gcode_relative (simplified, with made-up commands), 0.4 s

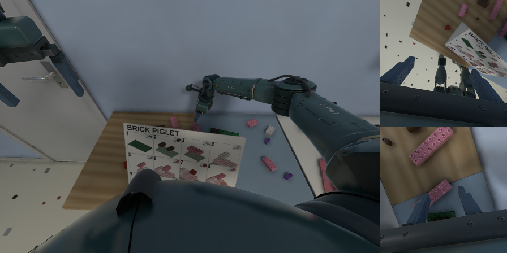R 607 -193 864, 12 23 -97, 90 -44 0, 55. L 407 199 1224, 0 0 -100, 0 -100 0, 110. Base. Head -15 50. Camera 104 -21 1404, 62 -17 -77, -26 -97 0

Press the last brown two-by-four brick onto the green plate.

M100 (base) -14.0 32.0 7.4
